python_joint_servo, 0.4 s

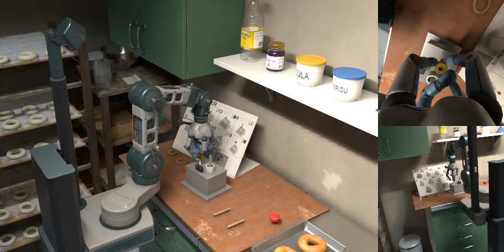R joints -26 17 -5 119 0 66 21, 496 114 157, 0 0 -100, 97 -22 0, 27, tips 0 -23 157, 32 0 157, 0 22 158, 23 0 110. Torso joints 595. Base. Camera -459 -1307 1117, 48 76 -43, 85 -53 0
arm.servo_j([-0.446, 0.302, -0.087, 2.071, -0.003, 1.158, 0.374])
arm.gripper.move(0.027)
arm.move_thumb(0.000, -0.023, 0.157)
arm.move_index(0.032, 0.000, 0.157)
arm.move_middle(0.000, 0.022, 0.158)
arm.move_ring(0.023, 0.000, 0.110)
torso.move(0.595)
base.move(0.000, 0.000, 0.000)

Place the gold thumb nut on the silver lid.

arm.servo_j([-0.446, 0.302, -0.074, 2.096, -0.003, 1.121, 0.373])
arm.gripper.move(0.012)
arm.move_thumb(0.000, -0.018, 0.156)
arm.move_index(0.033, 0.000, 0.157)
arm.move_middle(0.000, 0.012, 0.154)
